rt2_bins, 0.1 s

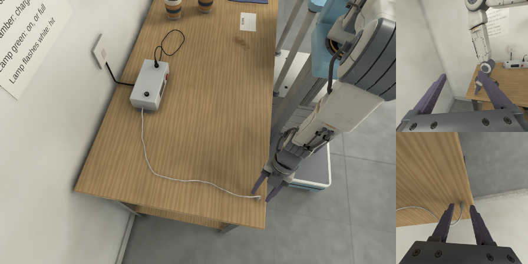R 651 -326 34, 37 -14 -92, 35 94 0, 38. L 606 -63 335, 37 -93 -7, -92 -36 -14, 80. Camera 847 -507 799, -44 -7 -90, -19 98 2

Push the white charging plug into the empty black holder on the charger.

0 129 128 126 128 128 128 133 128 128 128 128 128 128 0
